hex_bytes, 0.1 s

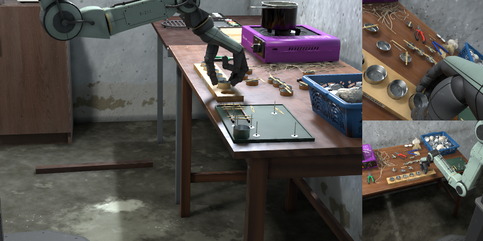R 132 437 1716, 0 100 0, 99 0 14, 32, tips 19 29 149, 31 79 151, 8 81 150, -13 50 74. Camera 480, 0 31 95, 100 -1 0

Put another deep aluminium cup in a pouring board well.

7FC7FB816800800800D96800800800800800800800800800800800800
